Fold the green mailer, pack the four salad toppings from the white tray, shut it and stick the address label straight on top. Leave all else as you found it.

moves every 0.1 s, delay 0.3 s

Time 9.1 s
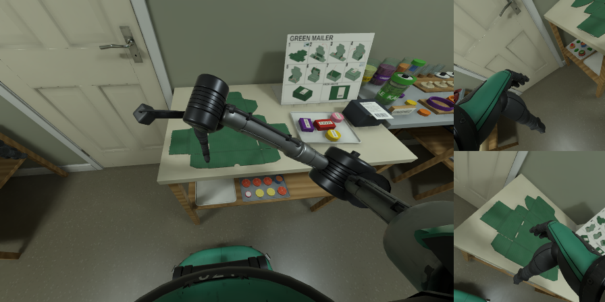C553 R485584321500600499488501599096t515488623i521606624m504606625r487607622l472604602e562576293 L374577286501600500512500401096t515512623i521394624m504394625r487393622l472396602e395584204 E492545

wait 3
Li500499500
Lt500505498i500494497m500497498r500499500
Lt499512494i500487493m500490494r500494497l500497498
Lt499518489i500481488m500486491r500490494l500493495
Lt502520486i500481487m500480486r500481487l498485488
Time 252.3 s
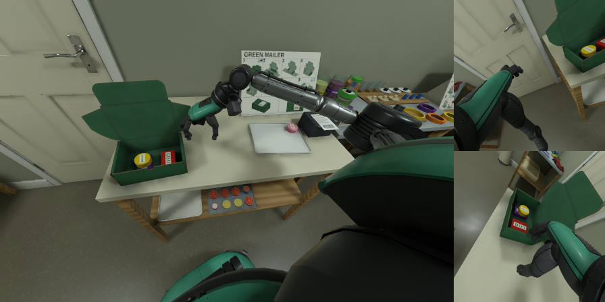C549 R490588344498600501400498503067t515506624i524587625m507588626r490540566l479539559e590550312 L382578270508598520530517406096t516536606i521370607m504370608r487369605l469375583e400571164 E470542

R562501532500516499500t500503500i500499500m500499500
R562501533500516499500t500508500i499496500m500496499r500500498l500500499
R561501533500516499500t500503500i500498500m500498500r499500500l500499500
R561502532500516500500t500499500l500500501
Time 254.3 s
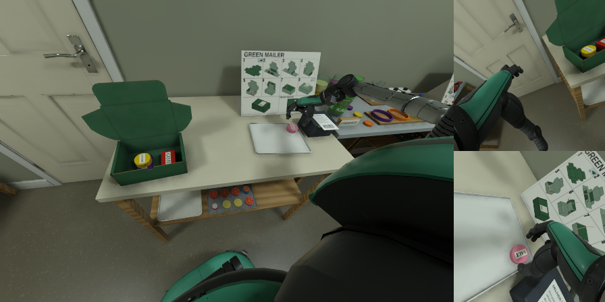C549 R590602391499600501429498570061t515509625i524585625m506585626r490540566l479539560e608537295 L382578270508598520530517406096t516536606i521370607m504370608r487369605l469375583e400571164 E470542

R501509502
R501516502
R501520502
R500521502
R501518501t500502500i500497500m500497500
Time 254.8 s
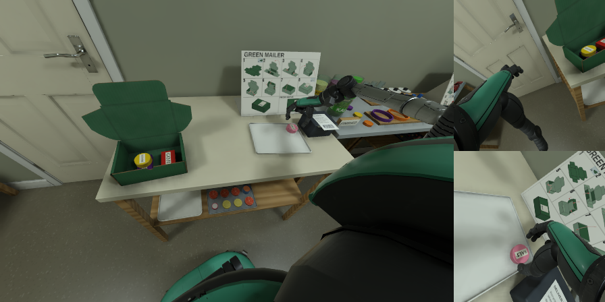C549 R590604392499600502429498570061t515509625i524585625m506585626r490540566l479539560e608538296 L382578270508598520530517406096t516536606i521370607m504370608r487369605l469375583e400571164 E470542

R500513500t500504500i500495500m500495500
R500507500t500504500i500495500m500495500
Rt500504500i500495500m500495500
Rt500504500i500495500m500494500
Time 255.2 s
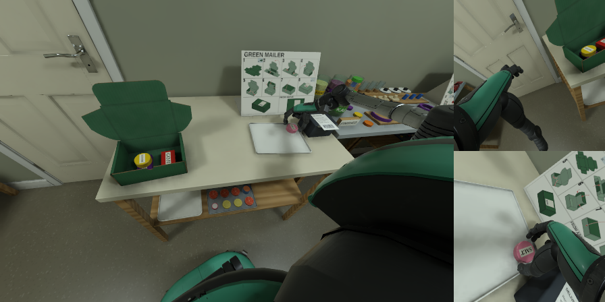C549 R591612393499600501429498570060t515509625i524584625m506585626r490540566l479539560e606541298 L382578270508598520530517406096t516536606i521370607m504370608r487369605l469375583e400571164 E470542

Rt500504500i500495500m500494500
Rt500504500i500495500m500494500
R500500499t500499500i500495500m500500499
Rt500503500i500499500m500498499
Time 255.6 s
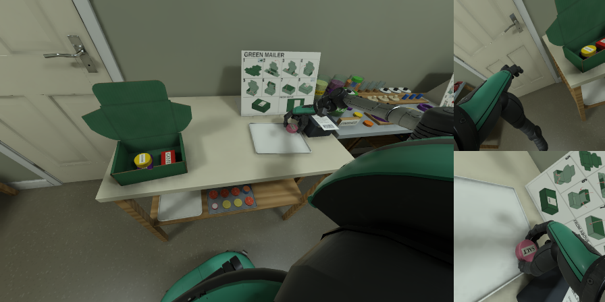C549 R591614393499600502429498570048t515514625i524577625m506578626r490540566l479539560e606542298 L382578270508598520530517406096t516536606i521370607m504370608r487369605l469375583e400571164 E470542

Rt500510498i499497499m500495498r500500498l500500498
R500500500t501518497i499494498m500492498r500500497
Rt501519497i499492499m500491498l501500497
Ri499491499m500490498r500500497
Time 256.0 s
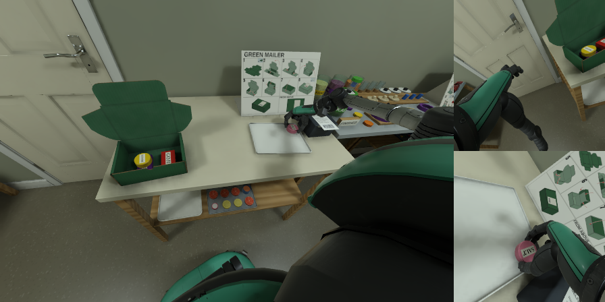C549 R591614393499600502429498570044t515515624i524574625m506575625r490540565l479539559e606542298 L382578270508598520530517406096t516536606i521370607m504370608r487369605l469375583e400571164 E470542

Rr500500497l501501497
Rr500500497
R500499500r500500497l500500498
R500496500r500500497l500500498
R500491500
R499482500r500501498l500501498
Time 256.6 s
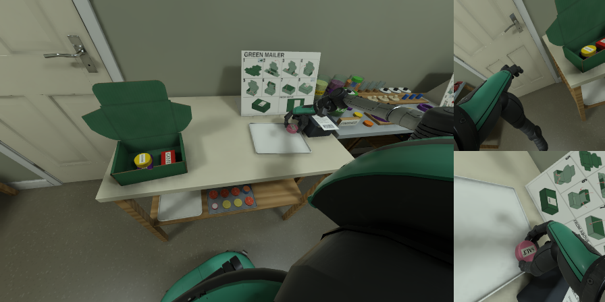C549 R591614393499600502429498570043t515516624i524573625m507575625r490540561l479540555e606542298 L382578270508598520530517406096t516536606i521370607m504370608r487369605l469375583e400571164 E470542

R497474499
R492466497
R486461493r499501499l500501499
R476461488
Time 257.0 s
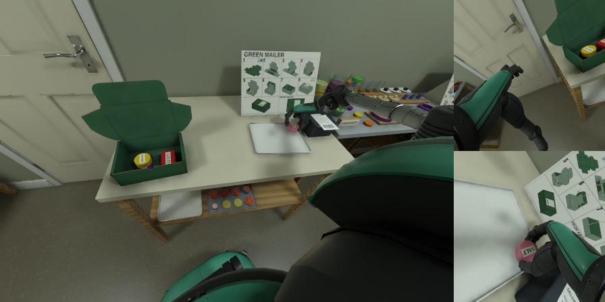C549 R590610393499600502429498570043t515516624i524573626m507575625r490540558l479540553e607541297 L382578270508598520530517406096t516536606i521370607m504370608r487369605l469375583e400571164 E470542

R465466483500499500500
R455475478500497500500r500501499
R448483474500495500500e506490489
R442491470500494501500e504496493
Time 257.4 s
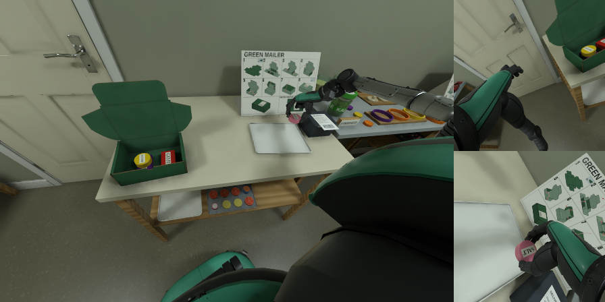C549 R584596390499600502429498570043t515516624i524573626m507575625r490541557l478541551e610533293 L381578270508598520530517406096t516536606i521370607m504370608r487369605l469375583e400571164 E470542

R438496468500494501500
R437499466499493500500
R436499466499493500500
R436498466500493501500
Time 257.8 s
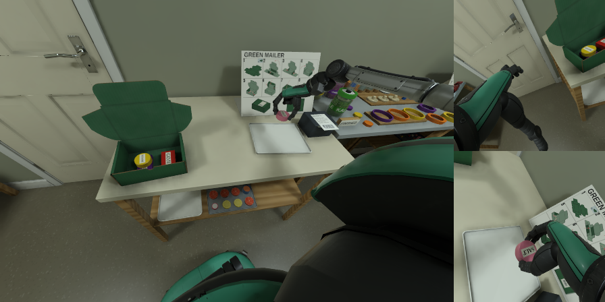C549 R563588379499600502425498566043t515516624i524573626m507575625r490542556l478542551e613529288 L381578271508598520530517406096t516536606i521370607m504370608r487369605l469375583e400571164 E470542

R436498466500494501500
R437498466500494501500
R437498467500493501500
R437498467500493501500
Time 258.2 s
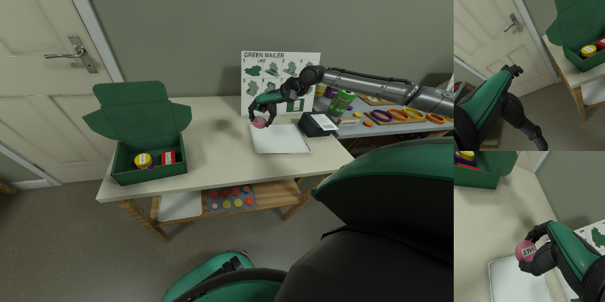C549 R536588366499600501418499558043t515516624i524573626m507575625r490542556l478542551e611530291 L381578271508598520530517406096t516536606i521370607m504370608r487369605l469375583e400571164 E470542

R436498468500493501500
R436499470500494501500
R437500474500494501500e455532530
R438500478500493500500e450527528
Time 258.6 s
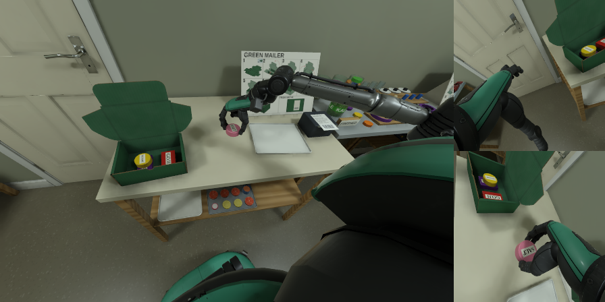C549 R506588350499600501413498549043t515516624i524573626m507575625r490542556l478542551e601544303 L381578271508598520530517406096t516536606i521370607m504370608r487369605l469375583e400571164 E470542

R440502483500493500500e447523525
R444507487500494501500e450520518
R450513490500495501500
R460520495
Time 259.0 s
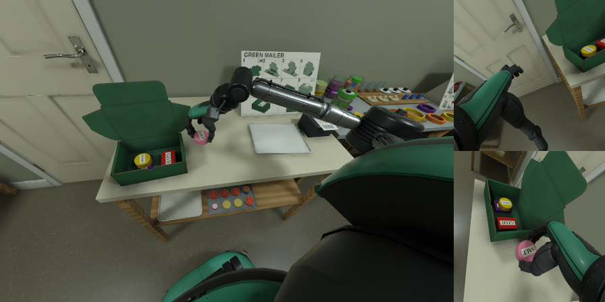C549 R483588341499600500409498541043t515516624i524573626m507574625r490542556l478542551e586554313 L381578271508598520530517406096t516536606i521370607m504370608r487369605l469375583e400571164 E470542

R471529499501498500500
R482532503
R490532505
R496526504
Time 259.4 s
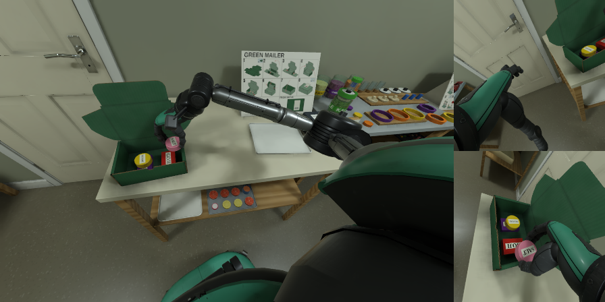C549 R461593338498600500406499534043t515516624i524573626m507575625r490542556l478542551e567561319 L382578271508598520530517406096t516536606i521370607m504370608r487369605l469375583e400571164 E470542

R499519502
R500511501
R501506500
R501502500
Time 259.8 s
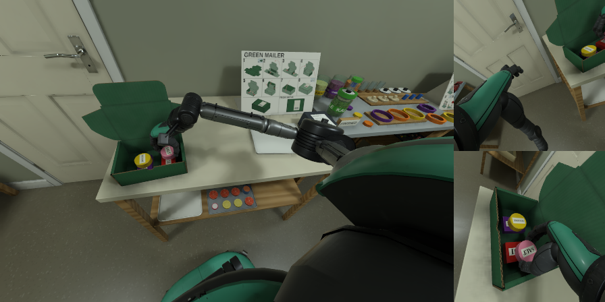C549 R456607339499600501406498534043t515516624i524573626m507575625r490542556l478542551e562567318 L381578271508598520530517406096t516536606i521370607m504370608r487369605l469375583e400571164 E470542

hold
hold
hold
Rt501509499i500496499m500495499
